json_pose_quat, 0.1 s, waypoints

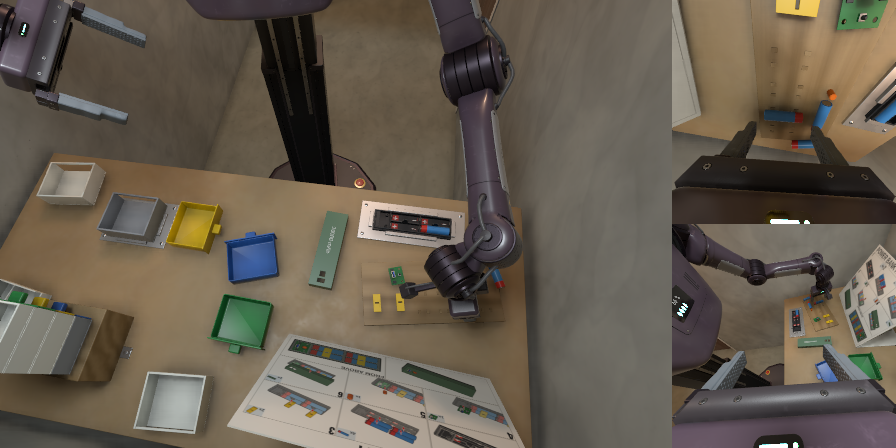R 299 -173 449, 1 81 -59, 97 -14 -19, 110. L 545 351 63, 0 37 -93, -100 1 0, 77. Base. Camera 692 113 806, -40 -3 -92, 4 100 -5
{"right": {"position": [0.299, -0.173, 0.449], "rotation": [0.356, -0.701, -0.550, -0.283], "gripper": 0.110}, "left": {"position": [0.545, 0.351, 0.063], "rotation": [0.134, -0.689, 0.700, 0.132], "gripper": 0.077}, "base": [0.000, 0.000, 0.000]}

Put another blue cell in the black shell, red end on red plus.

{"left": {"position": [0.545, 0.353, 0.039]}, "base": [0.000, -0.001, 0.000]}
